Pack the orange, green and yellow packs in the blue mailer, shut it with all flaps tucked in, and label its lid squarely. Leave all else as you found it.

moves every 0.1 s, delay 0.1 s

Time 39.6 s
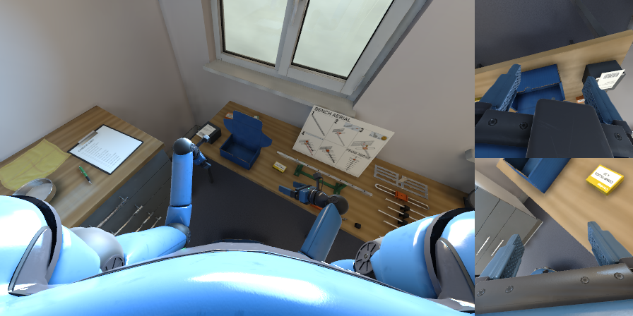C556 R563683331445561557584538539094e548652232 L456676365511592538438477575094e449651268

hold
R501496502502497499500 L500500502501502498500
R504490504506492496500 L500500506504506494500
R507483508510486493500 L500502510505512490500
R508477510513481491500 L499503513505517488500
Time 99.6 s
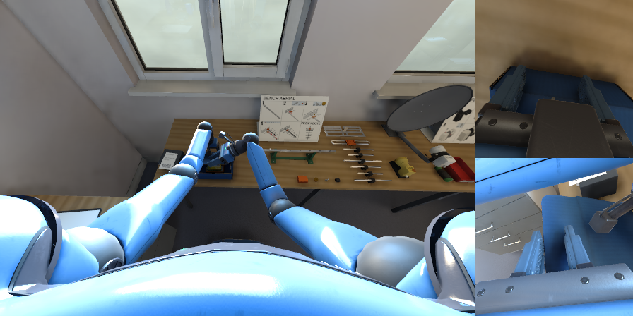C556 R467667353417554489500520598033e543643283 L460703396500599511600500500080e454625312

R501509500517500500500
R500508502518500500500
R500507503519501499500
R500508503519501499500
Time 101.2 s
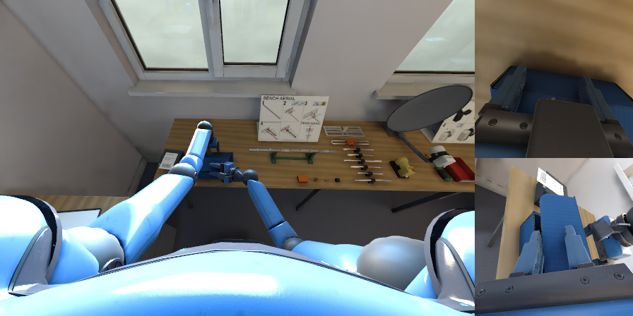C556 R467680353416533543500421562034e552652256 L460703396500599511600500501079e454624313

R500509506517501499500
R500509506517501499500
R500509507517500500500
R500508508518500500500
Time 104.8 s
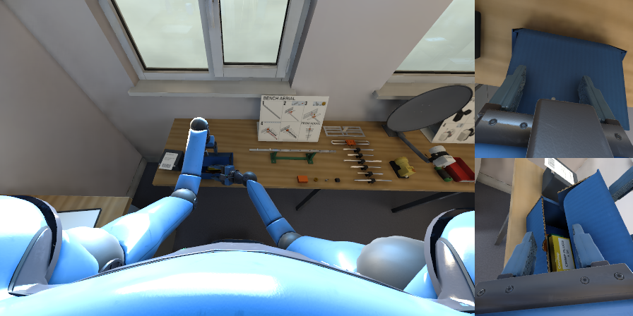C556 R467691354417540539500431572054e550651261 L460680378500599511600500501080e454640293

R500499499500500500500 L499511486
R500504498 L499515488
R500509498 L500515490
R500511497 L500515491
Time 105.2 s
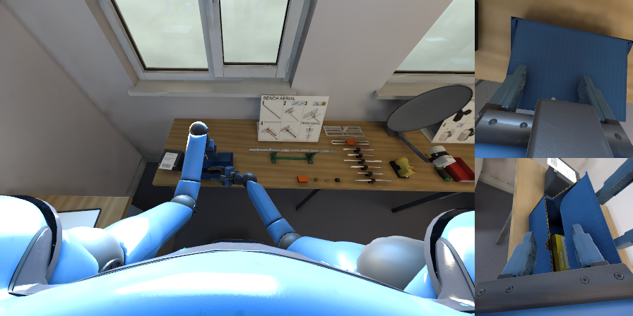C556 R467694353417540538500431572054e550651261 L460684373500599511600500501080e453643289

R500511495 L500515492
R500510495 L500516492
R500507495 L500515493
R501500491 L500516494
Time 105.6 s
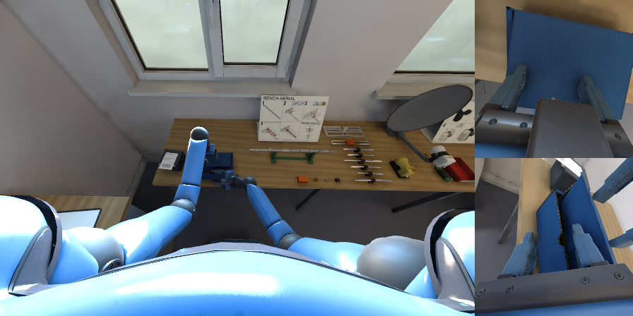C556 R467699350417540538500431572054e550652259 L460689371500599511600500501080e453644286

R503494485 L500517494
R508488481 L500516495
R513486479 L500515497
R513489482 L500514498
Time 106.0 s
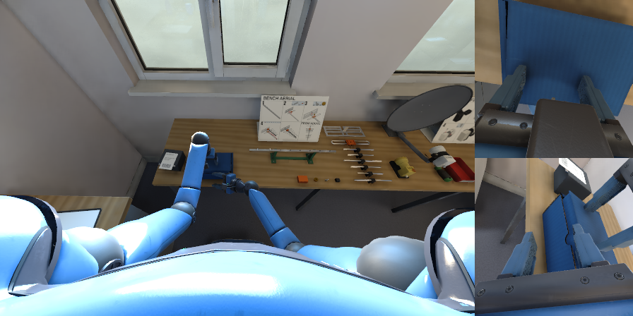C556 R471695343417540539500431572054e555653250 L460695369500599510600500501080e453645284

R509492488 L500513499
R504496494500499500500 L500509499
hold
hold
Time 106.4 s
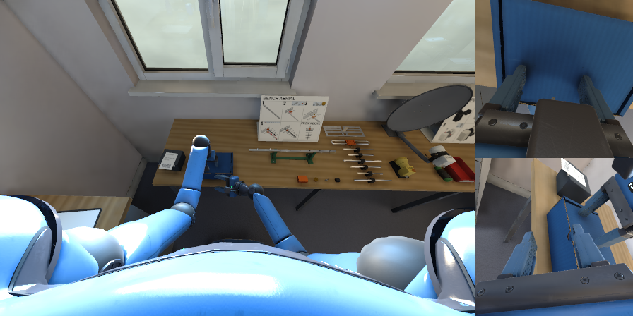C556 R473693339417540538500431572054e556653247 L460698369500599510600500501080e453645283

hold
hold
R503495510494502500497 L500490500
R505489521488504500469 L498479500500501501500
R508482533481507501500 L489476502505507503500
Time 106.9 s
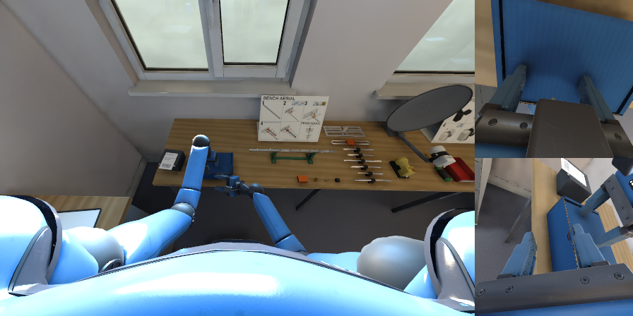C556 R474691343417542537501435576054e555653250 L460695369500599510600500500080e453645284

R510476541476510502460 L478479502511513506500
R511471546474512503460 L469486500514517510500
R511469546473512504460 L464493498515519514500
R510469543474512504471 L462495497515521515500
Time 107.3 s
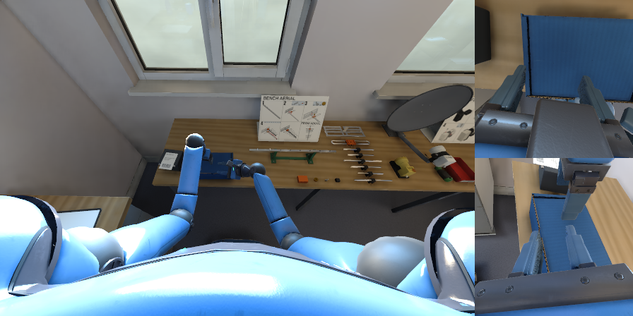C556 R478680361421552532516467593022e550650269 L450688369492596527597514481080e451649273

R509471538477511504500 L461494496515522516497
R507478528483509504500 L459495495514522516500
R505485518489506502500 L458496494512522516500
R502492508495503501500 L458498493511522517500
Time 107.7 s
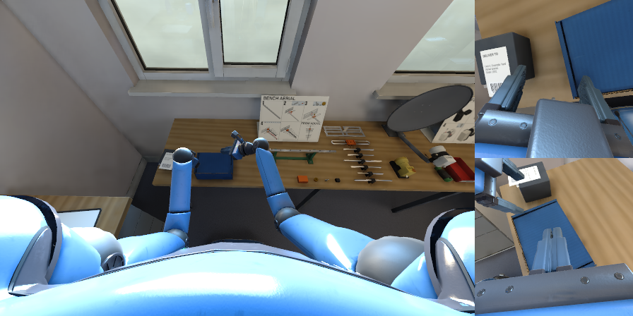C556 R481669375422557527531497595000e547644283 L432686366484585551580542456080e448652257

L460500493511522518500
L461503492511521519487
L462504490510521520481
L466504488508520520500
